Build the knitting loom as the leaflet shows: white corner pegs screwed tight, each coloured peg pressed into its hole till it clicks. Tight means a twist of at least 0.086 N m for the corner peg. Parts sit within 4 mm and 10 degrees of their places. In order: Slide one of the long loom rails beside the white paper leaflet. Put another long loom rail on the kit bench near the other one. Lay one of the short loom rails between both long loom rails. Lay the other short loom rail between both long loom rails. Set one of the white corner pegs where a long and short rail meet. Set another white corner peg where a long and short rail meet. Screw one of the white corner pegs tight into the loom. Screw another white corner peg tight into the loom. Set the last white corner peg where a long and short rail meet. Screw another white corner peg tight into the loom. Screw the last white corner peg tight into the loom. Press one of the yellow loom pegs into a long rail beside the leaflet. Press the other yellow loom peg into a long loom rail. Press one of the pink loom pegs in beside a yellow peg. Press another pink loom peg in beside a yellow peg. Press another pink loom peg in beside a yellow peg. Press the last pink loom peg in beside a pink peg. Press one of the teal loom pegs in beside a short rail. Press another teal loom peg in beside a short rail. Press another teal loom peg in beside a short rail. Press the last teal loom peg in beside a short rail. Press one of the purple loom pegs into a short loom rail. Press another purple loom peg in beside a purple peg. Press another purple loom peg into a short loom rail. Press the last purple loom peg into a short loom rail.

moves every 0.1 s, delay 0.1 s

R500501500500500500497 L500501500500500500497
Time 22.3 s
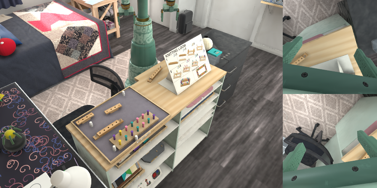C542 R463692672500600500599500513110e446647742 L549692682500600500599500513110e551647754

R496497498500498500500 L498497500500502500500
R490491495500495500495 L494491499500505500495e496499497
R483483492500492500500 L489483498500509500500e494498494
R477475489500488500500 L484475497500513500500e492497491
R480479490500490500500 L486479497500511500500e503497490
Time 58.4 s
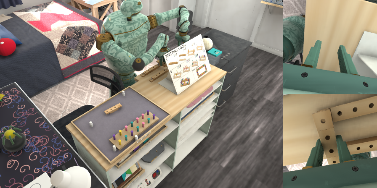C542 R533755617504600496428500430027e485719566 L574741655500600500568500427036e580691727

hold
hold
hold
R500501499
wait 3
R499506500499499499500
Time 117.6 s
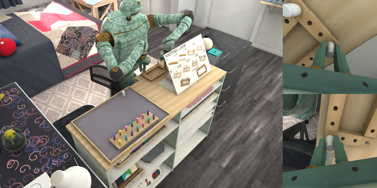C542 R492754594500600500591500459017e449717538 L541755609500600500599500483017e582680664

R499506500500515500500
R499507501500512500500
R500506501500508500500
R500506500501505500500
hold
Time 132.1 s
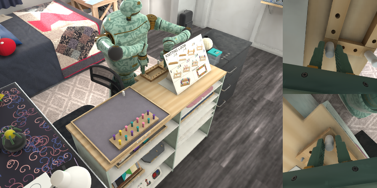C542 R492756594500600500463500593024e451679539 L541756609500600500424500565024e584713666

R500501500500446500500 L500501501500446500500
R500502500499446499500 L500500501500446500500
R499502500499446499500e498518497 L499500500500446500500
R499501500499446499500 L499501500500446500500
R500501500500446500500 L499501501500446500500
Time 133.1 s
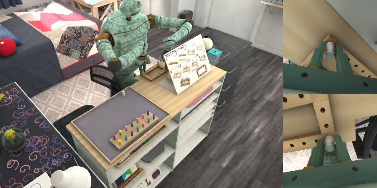C542 R492756594500600500436500423024e449699535 L541756609500600500480500402024e585694666

R500502500500446500500 L499500501501447500500
R499501500500446499500e499517502 L499500500500447499500
R499501500499446499500 L500501500500446499500
R500502500499446500500 L500501501500446500500
R500502501500446500500e501517504 L500500501500446500500
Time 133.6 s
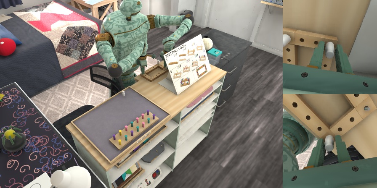C542 R492756594500600500534500406024e449709536 L541756609500600500574500433024e583685664

R500501501500447500500 L500501501500446500500
R499501500500447499500 L499501500500446500500
R499501500500446499500e500518505 L499501500500446500500
R499501500499450500500 L500500500500450500500
R500502500499469500500 L500500501500469500500
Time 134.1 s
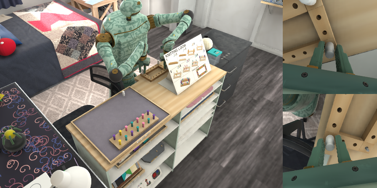C542 R492756594500600501598500481024e448720539 L541756609500600500596500529024e581676663

hold
R500501501500499500500 L499501500500499500500
L500501500
R499501500500501500484 L500501500500501500483
hold
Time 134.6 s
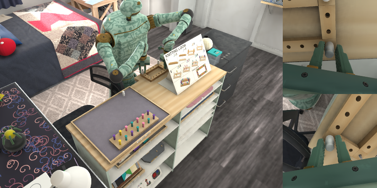C542 R492756594500600500600500499017e449723540 L541756609500600500589500546017e580673662

R500501500500506500500 L499501500500506500500
R500501501500525500500 L499501501500525500500
R500501501500544500500e501482495 L500501501500544500500
R500501500500552500500 L500502500500552500500
R500501500500554500500 L500502500500554501500
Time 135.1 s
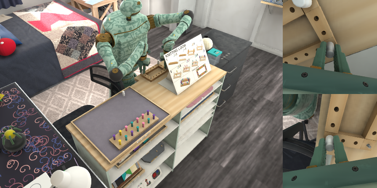C542 R492756594500600500583500445017e449717538 L541756609500600500600500490017e582679663

R500501500500554500500 L499502500500554501500
R500501500501554500500e500481496 L499502500500554500500
R500501500501554500500 L500502501500554500500
R500501500500553500500 L500502501500554501500
R500501501500553500500 L499502500500554501500
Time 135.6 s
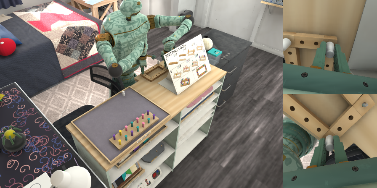C542 R492756594500600500505500400017e449709536 L541756609500600500551500414017e584686665

R500501501501554500500 L499502500500554500500
R499501500501554500500e499482499 L499502500500554500500
R500501500500554500500 L499502500500554500500
R500502501500554500500 L499502500500554500500
R500501501501554500500 L500502501500554500500
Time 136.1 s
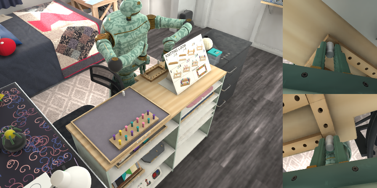C542 R492756594500600499416499445017e450698536 L541756609500600500452500412017e585695665

R500501500501554500500 L500502501500554500500
R500501500501553500500e499483502 L500502500501554500500e499516499
R499502500501553500500 L499502500501554500500
R499502501501554500500 L499502500500554500500
R499502501500554500500 L499502501500554500500
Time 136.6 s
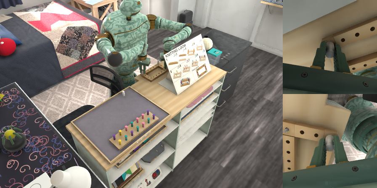C542 R492756594500600500410500544017e450688537 L541756609500600500400500497017e585705666

R499502501500554500500 L499502500500554500500
R499502501501554501500 L499502500500554500500
R499502501501550501500e500486503 L500502500500550500500
R500502500500531500500 L500502500500531500500
R500501500500510500510 L500501500500510500510
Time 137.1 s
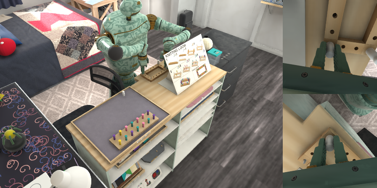C542 R492756594500600500485500599017e452679539 L541756609500600500441500581017e584713666

R500501500501500500507 L500501500500500500507
R500501501500494500500 L500501500500494500500
R499501501500475500500 L499501500500475500500
R499501501500456500500 L500501501500455500500
R499501500500447499500 L500500501500447500500
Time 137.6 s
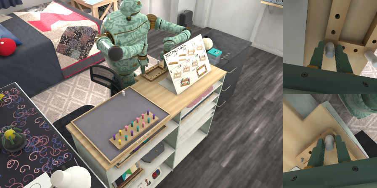C542 R492756594500600500463500593024e451680539 L541756609500600500424500565024e584712666

R500501500500446499500 L500500500500446499500e502483499
R500501500499446499500 L499501500500446500500
R500501500499446499500 L499501501500446500500
R500501500499446500500 L500501501500446500500
R500501500499446500500e499517497 L500501500500447500500
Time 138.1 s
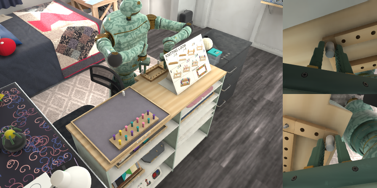C542 R492756594500600500401500516024e450689536 L541756609500600500405500467024e585704666

R499501500500446500500 L500500500500447500500
R499502500500447499500 L500500500500446500500
R500501501500447499500 L499500500500446500500
R500501501499446499500 L499501501501446500500
R500502500499446500500e500517501 L500501501501446500500
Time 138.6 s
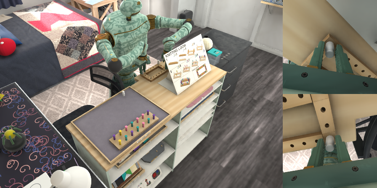C542 R492756594500600500436500423024e449699535 L541756609500600500480500402024e585695666

R499502500499446500500 L500501500500446500500
R499501500500446499500 L500501500500446499500
R499501500500446500500 L500501501500446499500
R500501500500447500500 L500501500500446500500
R500501501500447499500e500518503 L499501501500447500500
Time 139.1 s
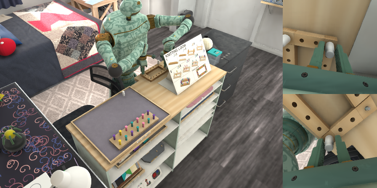C542 R492756594500600500534500406024e449709536 L541756609500600500574500433024e584686664

R499502501500446499500 L499500501500447500500
R499502500499446500500 L500500500500446500500
R500501500499446500500e502516506 L500501500500446500500
R500501500500450500500 L500501501500450500500
R500501500500470500500 L500501501500469500500
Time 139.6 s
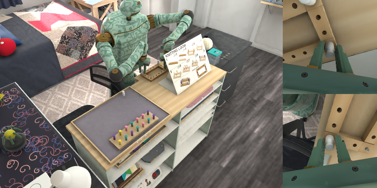C542 R492756594500600500598500481024e449720539 L541756609500600500596500529024e581677663

R500501501500490500484 L499501500500490500483
R500502501500500500500
R499502500500506500500 L500501501500506500500
R499502500500525500500 L500501501500525500500
R500502500500544500500 L499501500500544500500
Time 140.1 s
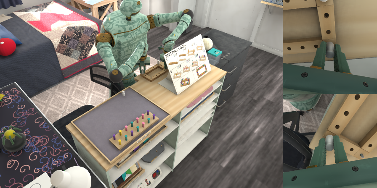C542 R492756594500600500600500490017e449723540 L541756609500600500593500538017e580674662

R500502500500553500500e501479494 L499501500500553501500
R500502500500555500500 L500501500500554501500
R500502500500554500500 L500501500500554500500
R500502500500554501500e502479496 L500501500500554500500
R500502500500554501500 L500501500500554500500
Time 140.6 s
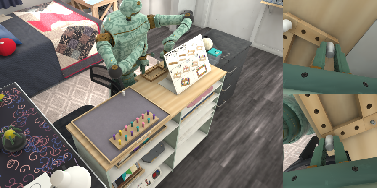C542 R492756594500600500545500411017e449712537 L541756609500600500581500442017e583683664

R500502500500554500500 L500501500500554500500
R500502500500554500500 L499502500500554500500
R500502500500554500500e501481499 L499502500500554501500
R500502500500554500500 L500501501500554500500
R500502500501554500500 L500501500500553500500
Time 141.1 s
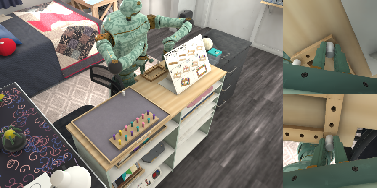C542 R492756594500600500446500416017e449702536 L541756609500600500491500400017e585692665

R500502500501553500500 L500501500500553500500
R500502500500553500500 L500502500500554500500
R500502500500554500500 L500502500500554500500
R500502500501554500500e500483502 L499501500500554500500
R500502500501554500500 L499501500500554500500
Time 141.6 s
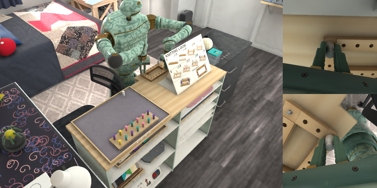C542 R492756594500600500400500504017e450691536 L541756609500600500410500457017e585701666

R499502500501554500500 L499502500500554500500
R499502500500554500500 L500502500500554500500
R499502500500554501500 L500501500500554500500
R499502501501554500500e501483505 L499501501500554500500
R499502501501550500500 L499501501500550500500
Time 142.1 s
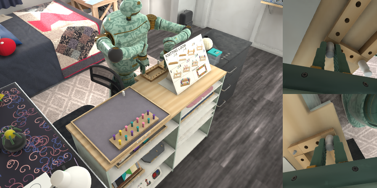C542 R492756594500600499463501593017e451680539 L541756609500600500423500564017e584711666

R499502501501530500500 L500501500500531500500
R500502501501510500500
hold
L499501500500500499500
hold
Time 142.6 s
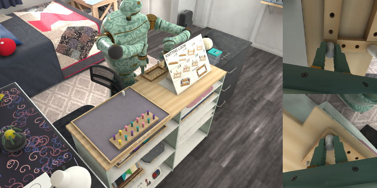C542 R492756594500600500489500599017e452678539 L541757609500600500443500582017e583714666

hold
R499502501500498500510 L500501501500499500510
R499501501500494500508 L500501501500494500507
R500501501500477500500 L500500501500477500500e502493500
R500501500500459500500 L500500500500459500500
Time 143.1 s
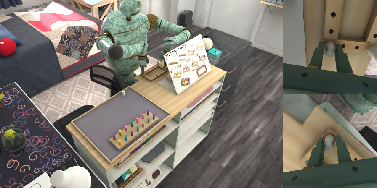C542 R492756594500600499481500598025e452678539 L541756609500600500437500577024e584713666

R500501500500451500500 L500501500501451500500
R499501500500451499500 L500501500500450500500
R499501501500451499500 L499501500500450500500
R500501501500450500500e498517496 L499501500500449500500
R500501500500451500500 L500501500500449500500
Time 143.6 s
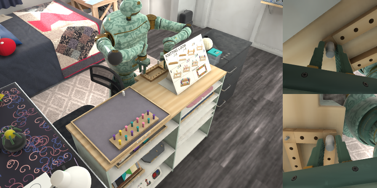C542 R492756594500600500410500544025e450686537 L541756609500600500400500495024e585706666

R500502500499451499500 L500501501500450500500
R499502501499451499500 L500500501500450499500
R499501500500451500500 L500500501500450499500
R500501500500451500500 L499501500500450500500
R500501500499450499500e499516500 L499501500500450500500
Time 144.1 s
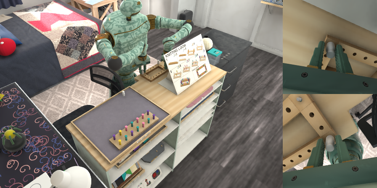C542 R492756594500600501412500453025e450695536 L541756609500600500448500415024e585697666

R500501501499450499500 L500501500500449500500
R499501500500451500500 L500500500500449500500
R499502500500451500500 L500500501500450500500
R500502500500451499500 L500501501500450500500
R500501501500451499500e500516502 L500501500500450500500
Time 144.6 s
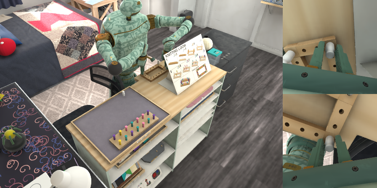C542 R492757594500600500497500400025e449707536 L541757609500600500550500413024e584687665

R499501501499451500500 L500501500500450500500
R499502500499451500500 L500501500500450500500
R500501500500454500500 L499500501500453500500
R500501500500472500500 L499500501500471500500
R500501500500491500483 L500501500501490500484
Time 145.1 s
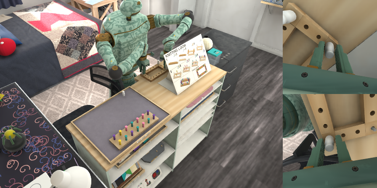C542 R492756594500600500569500428025e449714537 L541756609500600500597500476024e582681664

R500501501500500500500 L500501500500500500500
R500502501500506500500 L500501500500506500500
R499502501500523500500e500492499 L499501501500524500500
R499502500500541500500 L499501501500542500500
R500502500500550500500 L500502501500549500500
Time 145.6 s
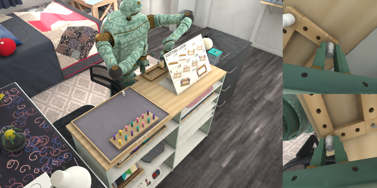C542 R492757594500600500544500410017e449711537 L541756609500600500585500447017e583683664

R500502500500551500500 L500502500500550500500
R500502500501550500500e501482498 L500502500500550500500
R500502500501550500500 L500502500500550500500
R500502501500551500500 L500502500500551500500
R500502501500551500500 L499502500500551500500
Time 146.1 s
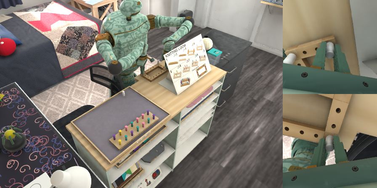C542 R492757594500600500459500409017e449704536 L541756609500600500514500401017e584690665

R500502501501550500500e500484500 L499502500501550500500
R500502500501550500500 L500502500501550500500
R500502500501550500500 L500502501500551500500
R500502500500550500500 L500502501500551500500
R500502500500551500500 L499502500501550500500
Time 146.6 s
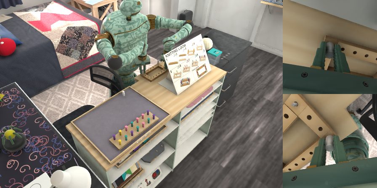C542 R492757594500600500402500482017e450694536 L541756609500600500426500433017e585698666

R500502500501551500500e500484502 L499502500500550500500
R500502501501550500500 L500502500500551500500
R500502501501550500500 L500502500500551500500e498516500
R500502500501551501500 L499502501500551500500
R499502500501551501500 L499502501500551500500
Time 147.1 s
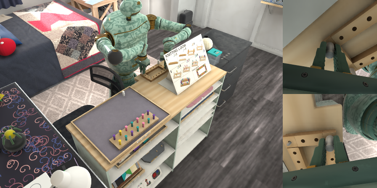C542 R492757594500600500429500571017e451685537 L541757608500600500402500522017e585707666

R499502500500551501500 L499502501501551500500
R500502500500548501500e502484505 L499502501501548500500
R500502500500530500500 L499502501500530501500
L499502501500511501500
R500502500500502500500
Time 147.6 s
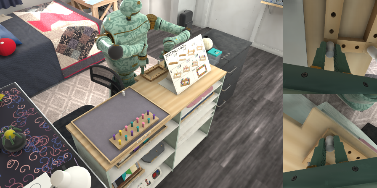C542 R492757594500600500496500600017e452678540 L541757609500600500443500582017e583714666

hold
R500502500500500500518 L498502501500501500518
hold
R500501500
hold
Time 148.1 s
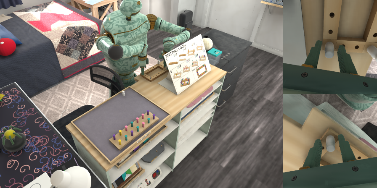C542 R492757594500600500497500600035e452678540 L541757609500600500444500583035e583714666

R500500500500496500500 L500501500500496500500
R500501500500477499500 L500501500500476500500
R499501500499457499500 L500500500500456500500
R499501500499448500500 L500500500500448500500
R500501500500446500500 L500501501500446500500
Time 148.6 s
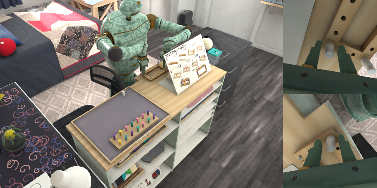C542 R492757594500600500454500589035e451680538 L541757609500600500413500550035e584711666

R500502500500446500500e497518495 L500501501501445500500
R499502501499446499500 L499501500500446500500
R499501501499446499500 L499501500500446500500
R500499500499449500500 L500501501500446500500
R500488500500469500500 L500501500500446500500
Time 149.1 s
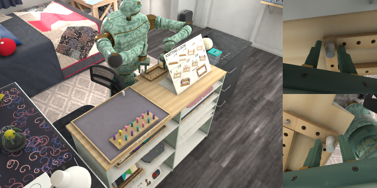C542 R492757594500600500400500505035e450690536 L541757609500600500413500450035e585701666

R499475499500489500500 L500501500500446500500e499485498
R494473491500494500500 L499500501500446500500
R489478481500492500500 L499500501500446500500
R483488470500488500500 L499501500501446499500
R479497463499484500500 L500501500501446499500
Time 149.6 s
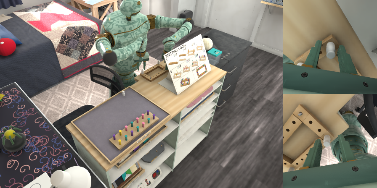C542 R489745588500600500403500478035e443685535 L541757609500600500500500400035e585693666

R477501460499482500500 L500501500500446500500
R477502460499482500500 L500498501500450500500
R477502460499483501500 L500487501500469500500
R477502460499483501500 L499475501500489500500
R476502460500482500500 L495472505
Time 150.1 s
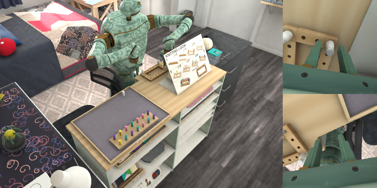C542 R476744566500600500415500447035e415692531 L541753609500600500571500430035e583684665

R477501459499482500500 L490476510500499500500
R477501459499482500500 L481487519501497500500
R478502460499483500500 L474497527501496500500
R479504464499484501500 L475503526500497500500
R482506469499486501500 L479505522500497500500
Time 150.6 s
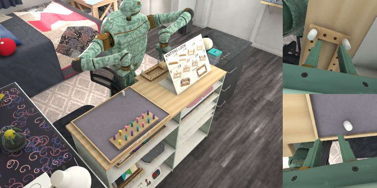C542 R464745544500600501438501421035e393697536 L532744618500600500575499434035e582674667

R488511479499491500500 L484505517
R494514489499495500500 L489503512501499501500
R498510496 L494502506
L498502502500500500500
hold
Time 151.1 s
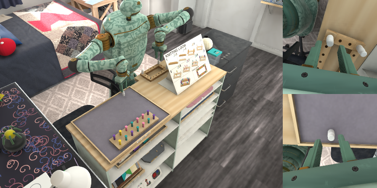C542 R459749536500600500449500414035e387700539 L525745625500600500577500436035e581672667

hold
hold
hold
R498507501 L500506501
R497514501 L500513501
R497519500 L500518500
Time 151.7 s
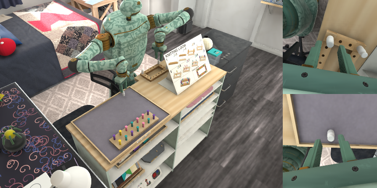C542 R459752537500600500448500414035e386700539 L525748625500600500577500436035e581674666

R498522500 L500520500
R499519500 L500517501
R500514500 L499512501
R500507501 L499507501
hold
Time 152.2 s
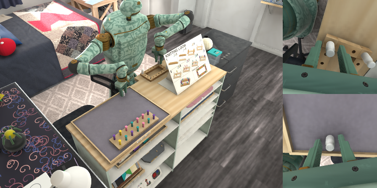C542 R458760536500600500448500414035e386703539 L525755625500600500577500436035e582679664

hold
R500501500500500500473 L500501500500500500472
hold
hold
hold
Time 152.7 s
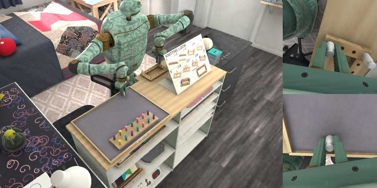C542 R458760536500600500448500414017e386703539 L526755625500600500577500436017e582679664

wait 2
R500492501
R500481501
R502470502500498500500
R505465505500496500500
R514475512500490500500
